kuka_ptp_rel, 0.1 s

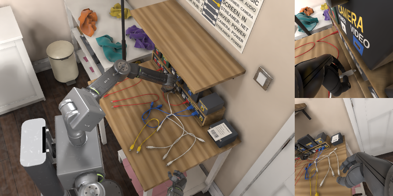R joints 82 75 -90 129 93 -34 80, 429 -122 190, -22 86 -47, 91 1 -40, 18, tips 13 24 105, 20 55 105, 6 54 106, -8 34 55, -18 33 50. L joints 86 51 -112 64 71 -64 143, 616 463 26, 44 -18 -88, 31 -89 34, 2, tips 15 -27 90, 16 -47 92, 6 -38 53, -8 -36 47, -18 -35 43. Torso joints 664. Base. Camera 149 -596 1395, 17 60 -78, 97 -23 4

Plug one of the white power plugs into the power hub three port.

R: GRIP(17.6)
L: GRIP(0.0)
